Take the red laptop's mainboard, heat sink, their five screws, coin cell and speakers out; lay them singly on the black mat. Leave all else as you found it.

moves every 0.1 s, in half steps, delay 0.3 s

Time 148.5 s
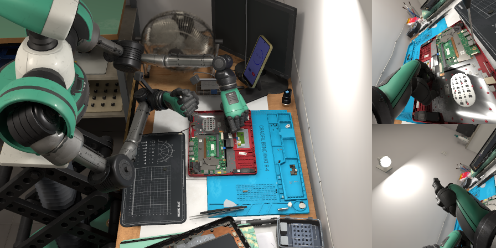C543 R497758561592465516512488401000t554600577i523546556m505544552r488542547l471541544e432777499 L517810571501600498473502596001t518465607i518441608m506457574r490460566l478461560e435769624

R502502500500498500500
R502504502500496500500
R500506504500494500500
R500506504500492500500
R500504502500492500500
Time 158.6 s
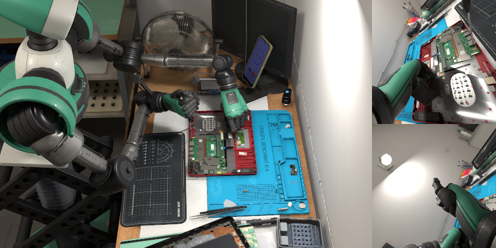C543 R497759562592465520517488402000t554600577i523546556m506544553r488542546l471540544e433777497 L517810571501600498473502596001t518465607i518441608m506457574r490460566l478461560e435769624

Ri500501500m500501500r500501502l500500502
R500502500
Ri500502499m500502500r500502499l500501499
hold
Ri500501500m500501500r500501501l500500501
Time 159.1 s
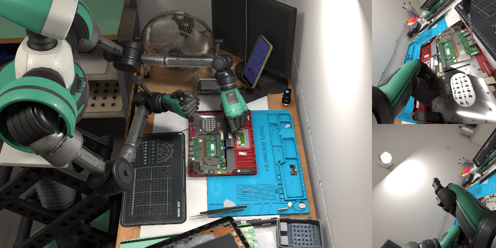C543 R497759562591466523520488403000t554600577i523546556m506544553r488542547l471540545e432778496 L517810571501600498473502596001t518465607i518441608m506457574r490460566l478461560e435769624

R504502500i501501499r500501501
R504504500 Li500498501
R504504502500494498500i500501499r500501500l500501501
R500502504500486498500i500502498m499503499r500502498l499502497
R499502506502474498500
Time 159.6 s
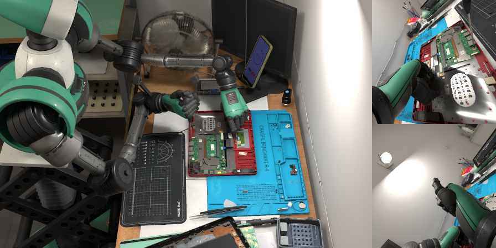C543 R497759562591466523520488403000t554600577i523546557m506544553r488542548l471540546e432778496 L517810571501600498473502596001t518465607i518441608m506457574r490460566l478461560e435769624

R495504509502466498500
R495504509500460498500
R493504509500458500500
R493504509500458500500
R491504509502458498500 Li499499502
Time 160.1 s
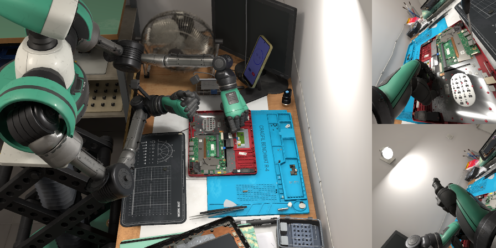C543 R496759564585466539538488408000t554600577i523546556m505544553r488542547l471540544e432778487 L517810571501600498473502596001t518465607i518441608m506457574r490460566l478461560e435769624

R491504509502458498500
R491504507500458498500
R491504507500458498500
R488504505500458500500
R488504505502458500500 Li499498501
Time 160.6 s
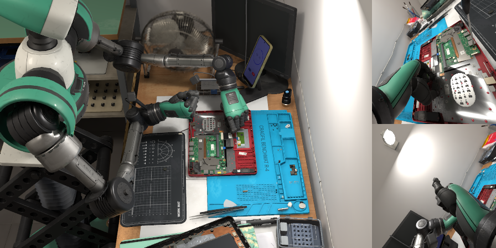C543 R494759568566466567567488427000t554600577i523546556m505544553r488542547l471540544e434775472 L517810571501600498473502596001t518465607i518441608m506457574r490460566l478461560e435769624

R488504503502458500500
R488504503502458500500
R488504501500458500500
R488504501500456500500
R488504501500456500500
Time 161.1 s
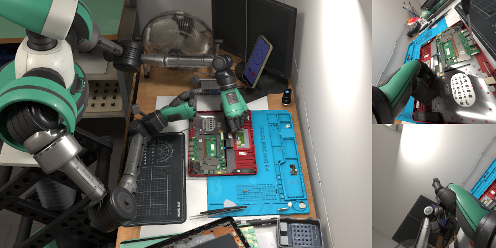C543 R489759570539466586589488455000t554600577i523546556m505544553r488542547l471540544e437768460 L517810571501600498473502596001t518465607i518441608m506457574r490460566l478461560e435769624

R488504499502458500500
R488504499502458500500
R490504497500458500500
R490506497500458500500
R489506495500458502500
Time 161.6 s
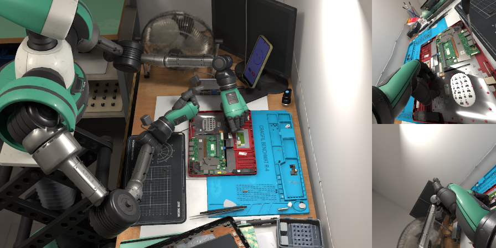C543 R485759570506466594599488489000t554600577i523546556m505544553r488542547l471540544e441759451 L517810571501600498473502596001t518465607i518441608m506457574r490460566l478461560e435769624

R491504495500458502500
R491504495500458502500
R491506495500458500500
R491506493500458500500
R491504493500458502500
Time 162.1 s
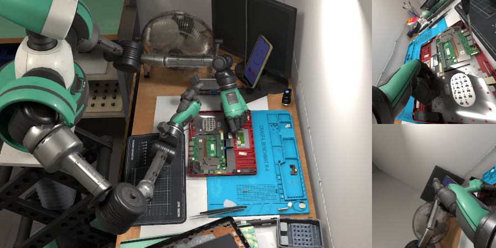C543 R481759569473466590596488524000t554600577i523546556m505544553r488542547l471540544e448748449 L517810571501600498473502596001t518465607i518441608m506457574r490460566l478461560e435769624

R493504491500458502500
R493504491500458502500
R495504490500458502500
R495504490502458502500 Li499499502
R495504490502458502500
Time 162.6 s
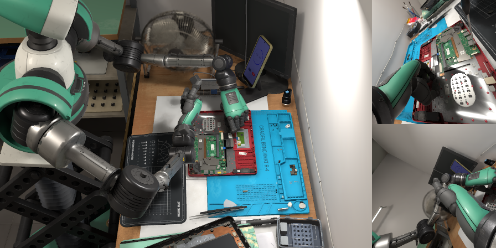C543 R477759567443466575582488557000t554600577i523546556m505544553r488542547l471540544e456738453 L517810571501600498473502596001t518465607i518441608m506457574r490460566l478461560e435769624

R495504488500458500500
R495504488500458500500
R497504488500458502500
R499504490500456502500
R499504490500458502500
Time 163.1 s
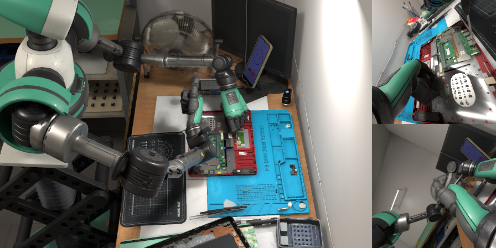C543 R474759563420467551557488581000t554600577i523546556m505544553r488542547l471540544e462733463 L517810571501600498473502596001t518465607i518442608m506457574r490460566l478461560e435769624

R499504490500464502500
R501504492500472502500
R502504496502482502500
hold
R500504500500498502500
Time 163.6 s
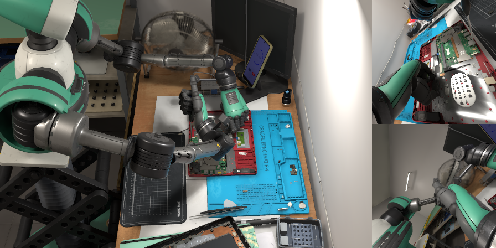C543 R473759559409467524529489595000t554600577i523546556m505544553r488542547l471540544e465734474 L517810571501600498473502596001t518465607i518442608m506457574r490460566l478461560e435769624

hold
Li500498501
R502500500500500500500
R502494500
R502488500500500502500 Li499498501
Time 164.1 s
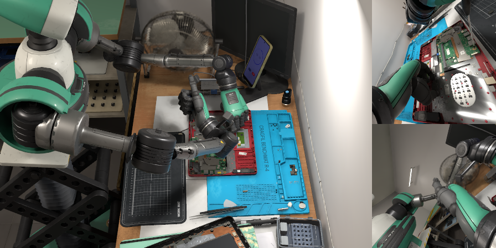C543 R473759558407467517522488597000t554600577i523546556m505544553r488542547l471540544e465734477 L517810571501600498473502596001t518465607i518442608m506457574r490460566l478461560e435769624

R502488502500506504500m500502499
R501494506500516502500l500501499
R503500510502532500500
R503500514502546500500
R508500517500562502500i500501500m500501500r500501501l500501501
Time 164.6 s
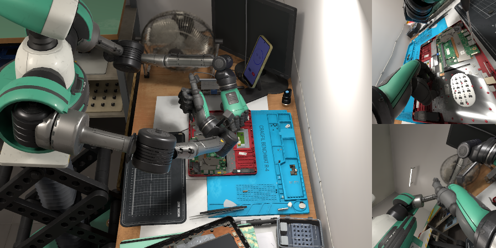C543 R473757559408466519524489597000t554600577i523546556m505544553r488542547l471540544e465733476 L517810571501600498473502596001t518465607i518441608m506457574r490460566l478461560e435769624

R510500521500576502500l500501502e463516411
R514500521500584500500i500501499
R514500521500586500500i500501499
R518498516500586500500l500501501
R520498514500586502500i500503499m500503499r499502498l500501497e418598468
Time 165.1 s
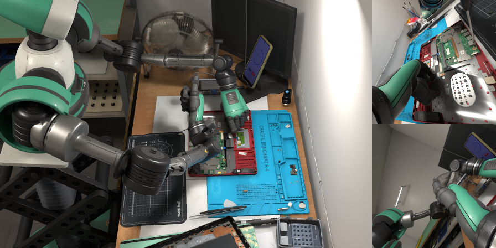C543 R476757565429465561568487572000t554600577i523546556m505544553r488542548l471540545e458737456 L517810571501600498473502596001t518465607i518441607m506457574r490460566l478461560e435769624

R523498510500586502500e417606494 Li499498502
R523498510500586502500e420608522
R527502505500586502500e428604547
R528500501500588502500e441592570
R530502495500588502500e451580589 Li499499502
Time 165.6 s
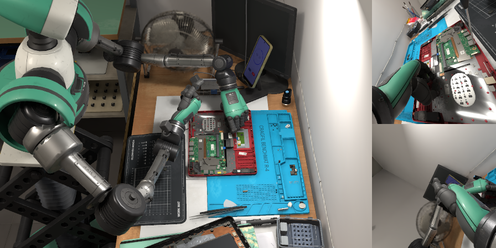C543 R483756570488464593599487507000t554600577i523546556m505544553r487542547l471540544e439760450 L517810571501600498473502596001t518465607i518441608m506457574r490460566l478461560e435769624

R527502493500590502500e458570607
R527502489500590502500e464558620
R525502487500588502500e469544630
R522502484502588502500e473526633
R518502480502586502500e483508632
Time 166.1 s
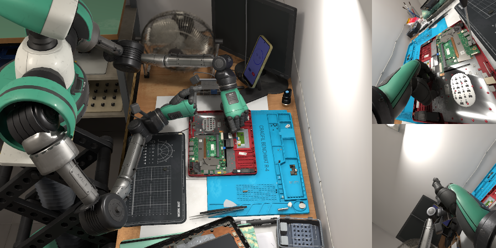C543 R491756569548465580582487445000t554600577i523546556m505544553r487542546l471540544e429776465 L517810571501600498473502596001t518465607i518442608m506457574r490460566l478461560e435769624

R514502480502578502500e505490614
R510500483500566502500e527476592
R507498487500550502500e537470565
R503498492502534502500e534472541
R502502498502514500500e526482516
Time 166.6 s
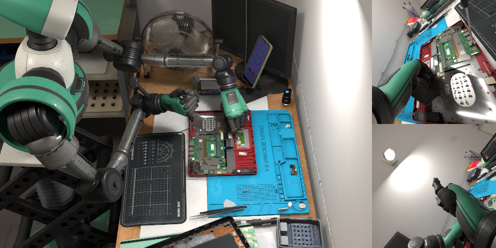C543 R497757563589465528525487404000t554600577i523546556m505544553r487542546l471540544e424782495 L517810571501600498473502596001t518465607i518441608m506457574r490460566l478461560e435769624

R500504502500498500500
R500504504500488500500e512498481 Li500498501
R500504504500486502500
R500502502500490500500e512498483
Li499498501
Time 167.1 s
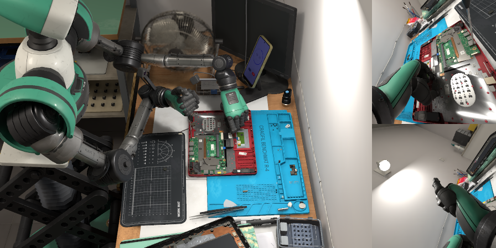C543 R498757560593465506502488401000t554600577i523546556m505544553r487542546l471540544e431776504 L517810571501600498473502596001t518465607i518441608m506457574r490460566l478461560e435769624

hold
hold
R502504500500496500500
R504506498500494500500
R502506500500492500500
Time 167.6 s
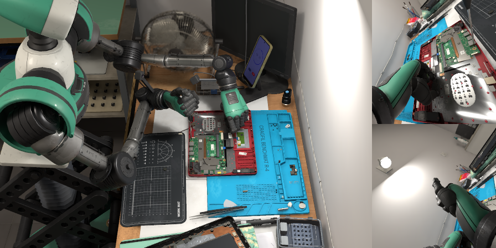C543 R497757561593465513509488401000t554600577i523546556m505544553r487542546l471540544e433776500 L517810571501600498473502596001t518465607i518441608m506457574r490460566l478461560e435769624

R502504502500494500500
R500506502500494500500
R500504502500494500500
R500504502500494502500
R502504502500496502500
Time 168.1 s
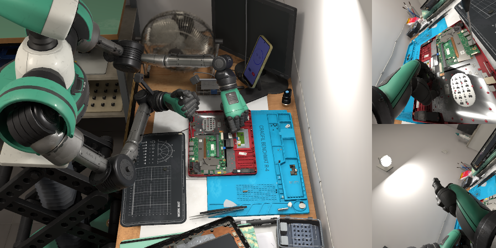C543 R497758561592464517514488402000t554600577i523546556m505544553r487542546l471540544e433777498 L517810571501600498473502596001t518465607i518441608m506457574r490460566l478461560e435769624

R502502500500498500500
Li499499502
hold
hold
R502504500
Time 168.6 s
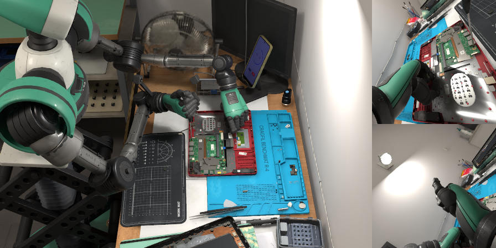C543 R497759562591465521517488402000t554600577i523546556m505544553r487542546l471540544e433777497 L517810571501600498473502596001t518465607i518441608m506457574r490460566l478461560e435769624

hold
R504504502500496500500
R502502504500488500500
R499502506500478498500
R495504509500468498500
R495504511500460498500
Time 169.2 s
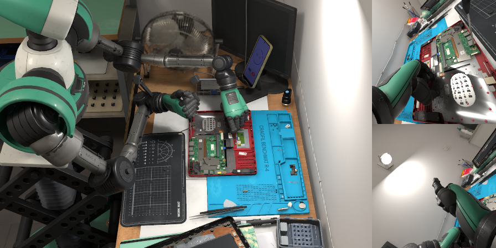C543 R498759562591465523519488403000t554600577i523547556m505544553r487542546l471540544e433777496 L517810571501600498473502596001t518465607i518441608m506457574r490460566l478461560e435769624

R495504511500458500500
R493504509502458498500
R491504509502458498500
R491504507500458498500
R491504507500458500500
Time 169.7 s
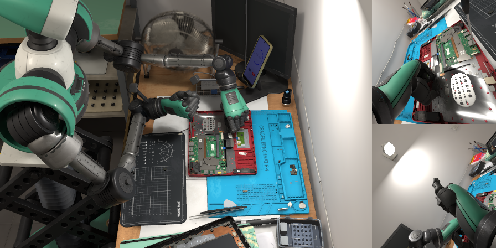C543 R496759565581466549547488413000t554600577i523547556m505544553r487542546l471540544e434777482 L517810571501600498473502596001t518465607i518441608m506457574r490460566l478461560e435769624

R491504507500458500500
R489504507502458498500
R488504505502458498500
R488504505500458500500
R490504503500458500500
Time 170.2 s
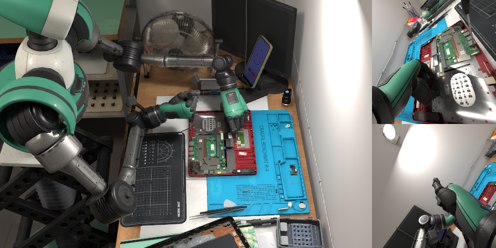C543 R492759568558466574575488435000t554600577i523547556m505544553r487542546l471540544e436773468 L517810571501600498473502596001t518465607i518441608m506457574r490460566l478461560e435769624

R488504503502458500500
R488504501502458500500
R488504501500458500500 Li500498501
R488504499500458500500
R488504499500458500500
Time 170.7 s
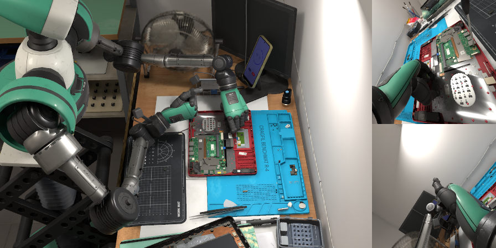C543 R488759570529465589593487465000t554600577i523547556m505544553r487542546l471540544e439765456 L517810571501600498473502596001t518465607i518441608m506457574r490460566l478461560e435769624

R490504497502458500500
R490504497500458500500 Li499498501
R490506497500458502500
R489506495500458502500
R489504495500458502500
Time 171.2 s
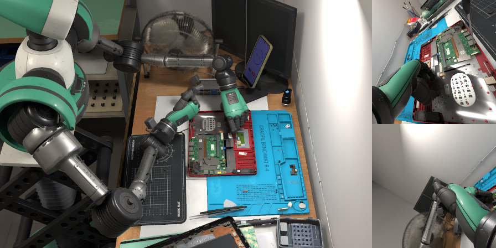C543 R484759570499465594599487497000t554600577i523547556m505544553r487542546l471540544e442758450 L517810571501600498473502596001t518465607i518441608m506457574r490460566l478461560e435769624

R491504493500458500500
R491504493500458502500
R491504493500458502500
R493504493502458502500 Li499499502
R493504491502458500500
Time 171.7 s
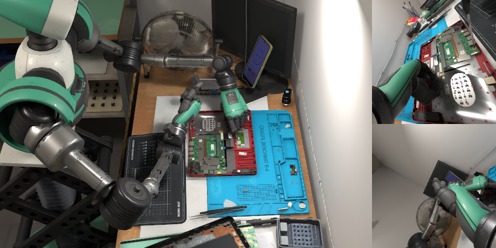C543 R479759568463466586593487535000t554600577i523547556m505544553r487542546l471540544e451744449 L517810571501600498473502596001t518465607i518441607m506457574r490460566l478461560e435769624

R493504491500456502500
R493504491500456502500
R495504490500458502500
R495504488500458500500
R497504488500458502500
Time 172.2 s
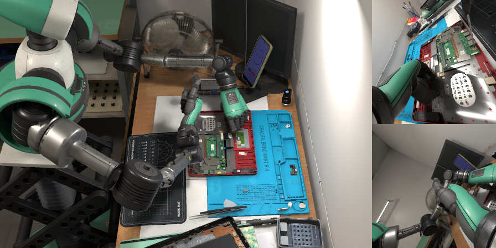C543 R476759565435466567574488566000t554600577i523547556m505544553r487542546l471540544e459736457 L517810571501600498473502596001t518465607i518441608m506457574r490460566l478461560e435769624

R497504488502458502500
R497504488502458502500
R499504488500458502500
R499504490500460502500
R499504492500468502500
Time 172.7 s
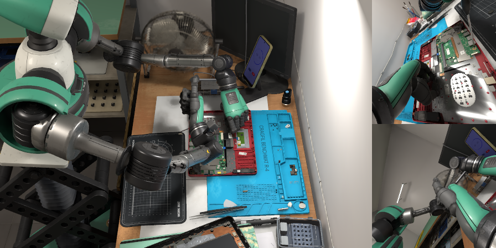C543 R474759562417466544550488586000t554600577i523547556m505544553r487542546l471540544e463733465 L517810571501600498473502596001t518465607i518441608m506457574r490460566l478461560e435769624

R499504494500480502500
R502502496500490502500
hold
hold
R500494500
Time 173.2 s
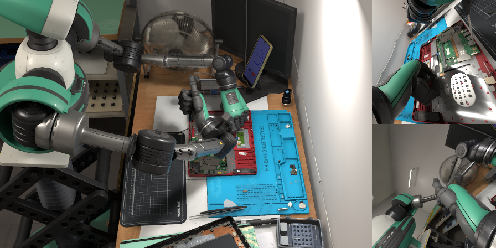C543 R473758558408466518523488597000t554600577i523547556m505544553r487542546l471540544e465734477 L517810571501600498473502596001t518465607i518441608m506457574r490460566l478461560e435769624

R500490500500502502500
R502490504502508502500
R503498506502518502500i500501499m500502499
R503500510500534500500
R503500514500550500500
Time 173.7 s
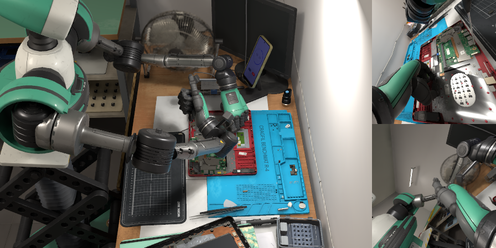C543 R473757558408466518523488597000t554600577i523547556m505544553r487542546l471540544e465733475 L517810571501600498473502596001t518465607i518441608m506457574r490460566l478461560e435769624

R508498517500566500500i500501500m500501500r500501502l500500502
R510500521500578500500e461520411
R514498521500584500500e449538417
R516500520500586500500l500501501e437562432
R520500516500588500500i501502498m500502499r500502498l500501499e427586449
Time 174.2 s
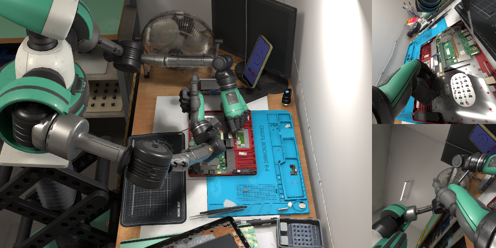C543 R475757563422465552559487580000t554600577i522546556m505544553r487542547l471540545e460735459 L517810571501600498473502596001t518465607i518441608m506457574r490460566l478461560e435769624

R520498514500588500500m500503499l500502497e419604472
R521500512500586502500r500502498e417612498
R525498508502586502500e422608528 Li500498501
R528500503502588502500e435598555
R530500501500590502500e445588576
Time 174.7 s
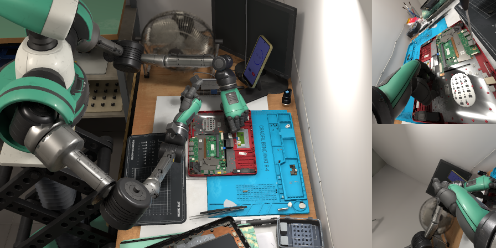C543 R481757569478464591597486518000t554600577i523546556m505544553r487542547l471540544e442756448 L517810571501600498473502596001t518465607i518441608m506457574r490460566l478461560e435769624

R530502497500590502500e453580595
R527502493500590502500e459568611 Li499498502
R525502487500590502500e464556622
R525500485502590502500e469540630
R522502482502588502500e475524633
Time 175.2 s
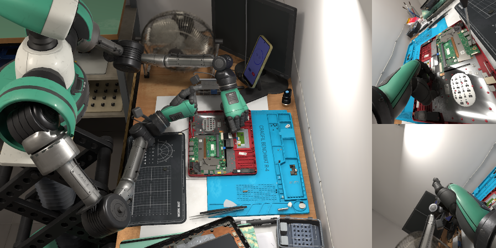C543 R490757569545464582584486447000t554600577i523546556m505544553r487542547l471540544e429777467 L517810571501600498473502596001t518465607i518441608m506457574r490460566l478461560e435769624

R518502480502586502500e487504630
R512502481500576502500e511486609
R509500485500564502500e531472585
R507500487502546502500e536470559
R503500492502530502500e530474537
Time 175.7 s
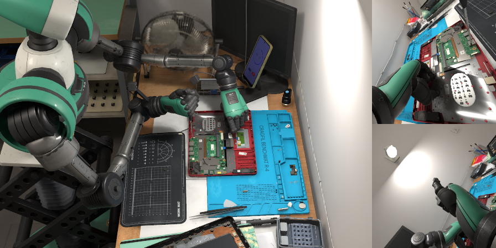C543 R496757563588464530526486405000t554600577i523546556m505544553r487542547l471540544e425781497 L517810571501600498473502596001t518465607i518441608m506457574r490460566l478461560e435769624

R502502498500510502500e521484510
R500502502500496500500 Li500499501
R500504504500488500500m500502499
R500506504500486500500e504504481
hold
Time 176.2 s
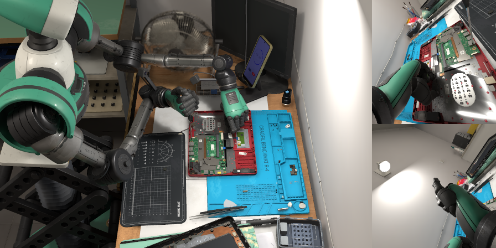C543 R497757560593464504499487401000t554600577i523546556m505544553r487542547l471540544e431776504 L517810571501600498473502596001t518465607i518441608m506457574r490460566l478461560e435769624

R500502502500496500500
Li499499502
hold
hold
R500502502500498500500
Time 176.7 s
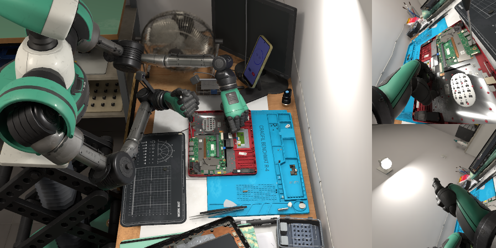C543 R497758561593464511507487401000t554600577i523546556m505544553r487542547l471540544e432777501 L517810571501600498473502596001t518465607i518441608m506457574r490460566l478461560e435769624

R498502504500494500500
R498504504500492500500 Li499498501
R500504504500492500500
R500506502500494500500
R500504502500494500500
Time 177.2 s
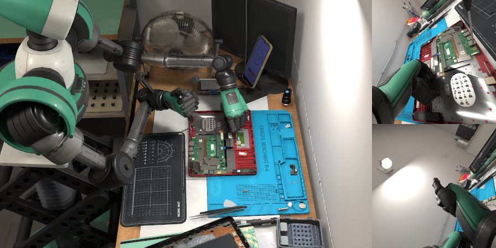C543 R497758561592464513509487401000t554600577i523546556m505544553r487542547l471540544e432777500 L517810571501600498473502596001t518465607i518442608m506457574r490460566l478461560e435769624

R500504502
R502504502500496502500
Ri500501500m500501500r500501502l500500502
R502502500500498500500
Ri500501499r500501501
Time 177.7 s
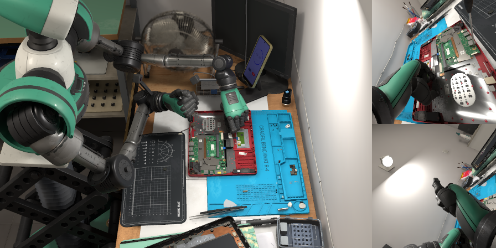C543 R497759562592464518514487402000t554600577i523546556m505544553r487542547l471540544e432777499 L517810571501600498473502596001t518465607i518441608m506457574r490460566l478461560e435769624

Ri500501499l500501501
Ri500502498m500503499r500502498l500501499
Rl499502497
R504504500
R504504500500496498500
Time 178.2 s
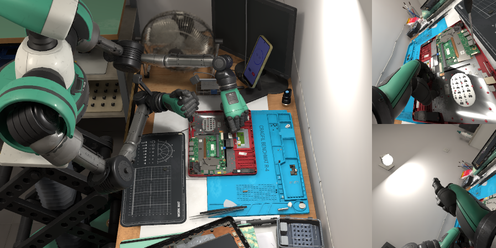C543 R497759562592465519516487402000t554600577i523546556m505544553r488542548l471540546e432777498 L517810571501600498473502596001t518465607i518441608m506457574r490460566l478461560e435769624

R500504502500488500500r500502499l500501499
R498502504500478500500
R497502506500468498500
R495502509500460498500
R493504509502458498500 Li500499501
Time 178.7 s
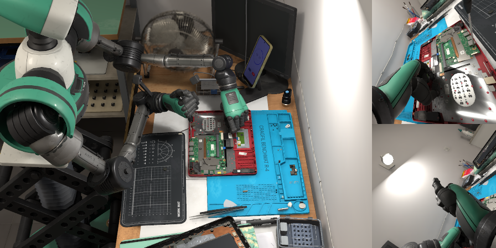C543 R497759563591465524521487403000t554600577i523546556m505544553r488542547l471540544e432778495 L517810571501600498473502596001t518465607i518441608m506457574r490460566l478461560e435769624

R491504509502458498500
R491504507500458500500
R491504507500458500500
R491504507500458498500
R490504505500456498500
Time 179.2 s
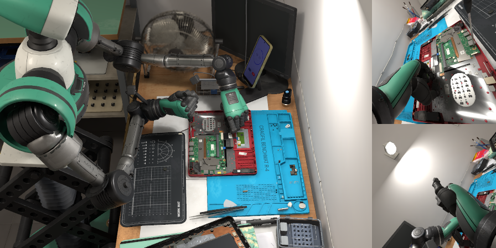C543 R494759566577465552551487415000t554600577i523546556m505544553r488542546l471540544e433778480 L517810571501600498473502596001t518465607i518441608m506457574r490460566l478461560e435769624

R488504505500456500500
R488504503502458500500 Li499499502
R488504503502458500500
R488504501500456500500
R488504501500456500500
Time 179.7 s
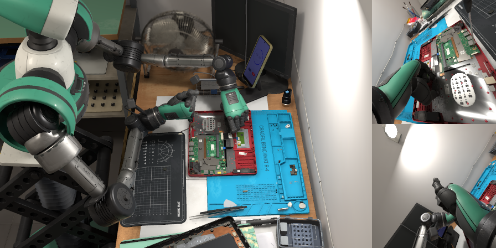C543 R491759569554465577578487439000t554600577i523546556m505544553r488542546l471540544e435773466 L517810571501600498473502596001t518465607i518441608m506457574r490460566l478461560e435769624

R488502501500458500500
R488504499502458500500
R490504497502458500500
R490504497500458500500
R490504497500458500500
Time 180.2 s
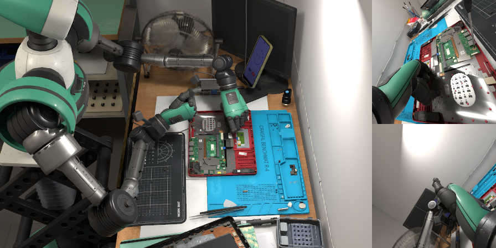C543 R487759570526465590594486468000t554600577i523546556m505544553r488542546l471540544e438766456 L517810571501600498473502596001t518465607i518442608m506457574r490460566l478461560e435769624

R490504497500458502500
R491504495500458502500 Li500499501
R491504495500458502500
R491504493500458500500
R491504493500458500500
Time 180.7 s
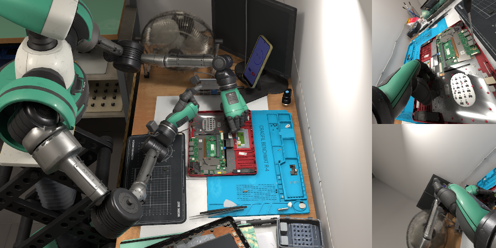C543 R482759569489465593599486506000t554600577i523546556m505544553r488542546l471540544e444754448 L517810571501600498473502596001t518465607i518441608m506457574r490460566l478461560e435769624

R493504493500458502500 Li499499501
R493502493500458502500
R493502491500456502500
R495504490500456502500
R495504490500458502500
